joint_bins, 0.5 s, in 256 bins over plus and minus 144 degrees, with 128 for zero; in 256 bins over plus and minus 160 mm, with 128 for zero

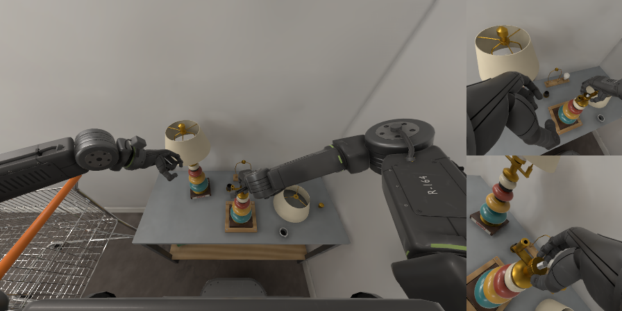R joints 90 28 -122 118 -148 63 -79, 454 -41 311, -1 0 -100, 97 23 -1, 25, tips 12 19 104, 20 57 106, 6 56 106, -8 34 55, -18 33 50. L joints 95 78 -101 132 88 -45 71, 411 162 472, -25 -64 -72, -95 3 31, 23, tips 13 -15 91, 14 -64 91, 5 -37 63, -8 -33 55, -18 -33 50. Torso joints 928. Base. Head 0 48. Camera 133 0 857, 67 0 -74, 0 -100 0

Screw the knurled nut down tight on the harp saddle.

136 115 120 122 146 133 155 25 128 132 128 128 127 128 128 130 128 128 128 128 128 128 128 126 128 130 128 127 128 129 75 128 128 128 128 128 128 128 128 128 128 128 128 128 128 128 130 128 128 128 128 128
